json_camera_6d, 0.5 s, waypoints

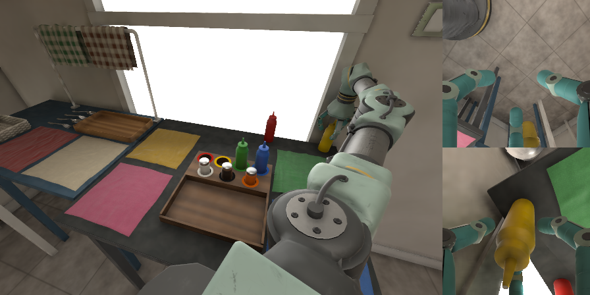R 471 -70 781, 7 71 70, -96 23 -13, 58, tips 0 -37 146, 32 19 146, -32 19 147. L -498 325 120, 0 79 61, -57 50 -65, 58, tips 0 37 146, 32 -19 147, -32 -19 147. Base. Head -55 38. Camera 529, 0 -79 -62
{"right": {"position": [0.471, -0.070, 0.781], "rotation": [0.252, 0.669, -0.699, -0.965, 0.230, -0.128], "gripper": 0.058, "thumb": [0.000, -0.037, 0.146], "index": [0.032, 0.019, 0.146], "middle": [-0.032, 0.019, 0.147]}, "left": {"position": [-0.498, 0.325, 0.120], "rotation": [0.821, 0.351, -0.450, -0.571, 0.502, -0.649], "gripper": 0.058, "thumb": [0.000, 0.037, 0.146], "index": [0.032, -0.019, 0.147], "middle": [-0.032, -0.019, 0.147]}, "base": [0.000, 0.000, 0.000], "head": [-0.959, 0.662]}

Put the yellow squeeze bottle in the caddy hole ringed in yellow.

{"right": {"position": [0.472, -0.069, 0.782], "rotation": [0.251, 0.669, -0.699, -0.965, 0.229, -0.128], "gripper": 0.058, "thumb": [0.000, -0.037, 0.147], "index": [0.032, 0.019, 0.146], "middle": [-0.032, 0.018, 0.146]}, "left": {"position": [-0.498, 0.325, 0.120], "rotation": [0.821, 0.351, -0.450, -0.571, 0.502, -0.649], "gripper": 0.058, "thumb": [0.000, 0.037, 0.146], "index": [0.032, -0.019, 0.146], "middle": [-0.032, -0.019, 0.147]}, "base": [0.000, 0.000, 0.000], "head": [-0.959, 0.662]}
